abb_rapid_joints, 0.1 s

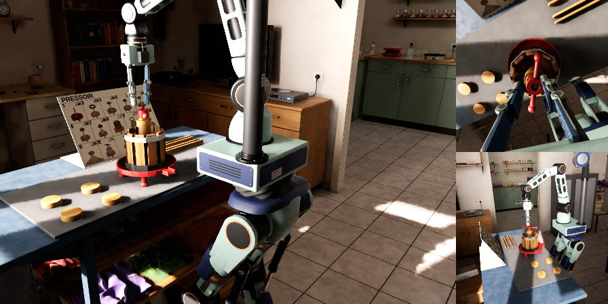R joints -24 9 -11 108 2 62 22, 436 101 1096, 1 0 -100, -18 -98 0, 36. Torso joints 382. Base. Camera -650 911 1363, 61 -72 -33, -76 -65 1
MoveAbsJ [-24.3,9.1,-11.5,108.5,2.1,62.1,22.3], vmax, fine, tool0;
g_MoveTo 36.0;
Set_torso [381.5];
Set_base [0.0,0.0,0.0];

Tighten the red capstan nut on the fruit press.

MoveAbsJ [-24.7,7.4,-11.4,110.4,1.7,62.0,23.8], vmax, fine, tool0;
g_MoveTo 56.0;
Set_base [-0.1,0.2,0.0];
